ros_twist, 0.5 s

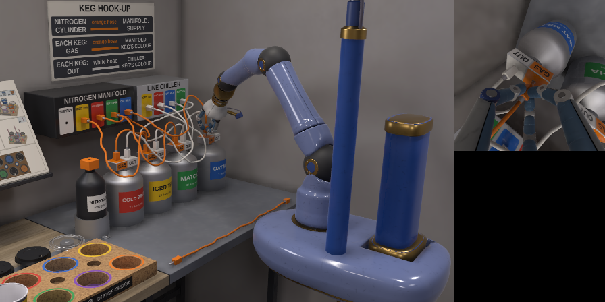R 679 -274 244, 55 -26 -80, 3 96 -29, 8, tips 0 -15 146, 5 2 141, -13 8 146. Base. Camera -568 1346 702, 56 -79 -26, -81 -58 2

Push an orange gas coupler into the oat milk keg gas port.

twist: {linear: {x: 0.000, y: 0.000, z: -0.006}, angular: {x: 0.00, y: 0.00, z: 0.00}}
gripper: {position: 0.000}
thumb: {thumb_x: 0.000, thumb_y: 0.014, thumb_z: -0.012}
index: {index_x: -0.017, index_y: -0.010, index_z: -0.013}
middle: {middle_x: 0.019, middle_y: -0.013, middle_z: -0.016}
cmd_vel: {linear: {x: 0.000, y: 0.000}, angular: {z: 0.000}}
